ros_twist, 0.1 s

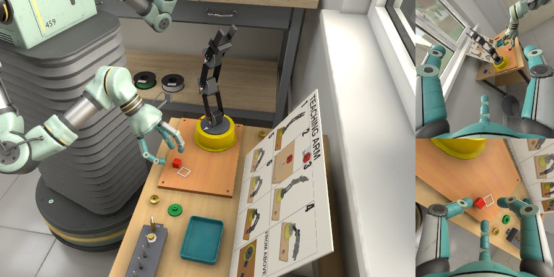R 529 -100 68, 58 9 -81, 53 -79 30, 52, tips 0 -34 147, 30 17 147, -30 17 146. L 307 331 356, 63 -75 -18, -77 -60 -20, 142, tips 0 82 147, 71 -41 147, -71 -41 147. Base. Camera 941 -608 731, -36 63 -69, 87 50 0

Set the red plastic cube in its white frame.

right_twist: {linear: {x: 0.056, y: 0.000, z: -0.077}, angular: {x: 0.00, y: 0.00, z: 0.00}}
right_gripper: {position: 0.044}
right_thumb: {thumb_x: 0.000, thumb_y: 0.031, thumb_z: 0.000}
right_index: {index_x: -0.026, index_y: -0.014, index_z: 0.000}
right_middle: {middle_x: 0.020, middle_y: -0.012, middle_z: 0.000}
left_twist: {linear: {x: 0.000, y: 0.000, z: 0.000}, angular: {x: 0.00, y: 0.00, z: 0.00}}
left_gripper: {position: 0.142}
left_thumb: {thumb_x: 0.000, thumb_y: 0.000, thumb_z: 0.000}
left_index: {index_x: 0.000, index_y: 0.000, index_z: 0.000}
left_middle: {middle_x: 0.000, middle_y: 0.000, middle_z: 0.000}
cmd_vel: {linear: {x: 0.000, y: 0.000}, angular: {z: 0.00}}
